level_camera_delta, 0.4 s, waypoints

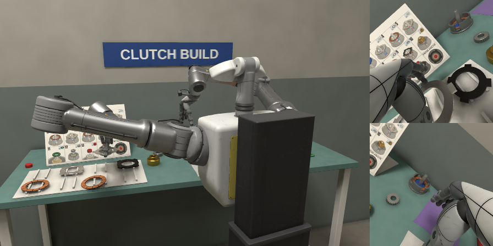R 2 351 1420, 0 100 0, -37 0 93, 104, tips 9 -10 133, 25 112 135, 7 113 135, -11 113 131. L -359 452 1261, 0 100 1, 20 1 -98, 104, tips 7 25 126, 27 -136 123, 7 -111 137, -15 -140 120. Base. Camera 564, 0 25 97, 100 0 0

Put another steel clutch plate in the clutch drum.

R500500500500500500500 L545495556502529499500t501491505i501499499m500515501
